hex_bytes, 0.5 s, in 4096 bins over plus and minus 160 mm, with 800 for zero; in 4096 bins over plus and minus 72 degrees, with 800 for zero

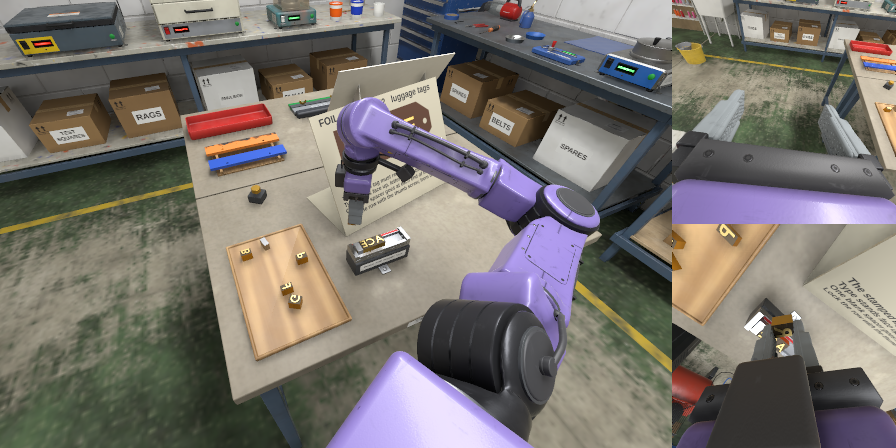R 44 461 485, -2 100 -1, 16 1 99, 24. L -499 221 -97, -50 34 80, 86 12 49, 94. Base. Head -50 46. Camera 1457, 0 71 70, 100 0 0

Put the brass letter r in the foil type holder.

4E57749297FD802554FEA800800800800800800000800800800800800
